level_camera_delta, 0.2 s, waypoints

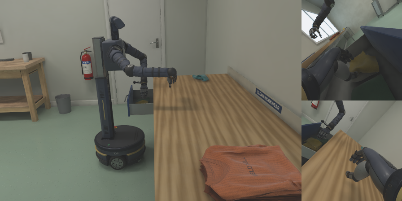R 133 573 1940, 2 93 37, 8 -37 92, 38, tips 15 20 124, 21 73 125, 4 74 125, -13 74 122, -28 76 109. L -119 810 2347, 0 90 -45, 1 45 90, 44, tips 15 -18 125, 21 -77 126, 4 -76 125, -13 -77 121, -27 -79 109. Base. Camera 1490, -2 34 94, 100 4 0

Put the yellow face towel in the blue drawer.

R499500499501500500499t500501500i500500500m500500500r500500500l500500500 L501444500509500500499t500499500i500500500m500500500r500500500l500501500 B500500500
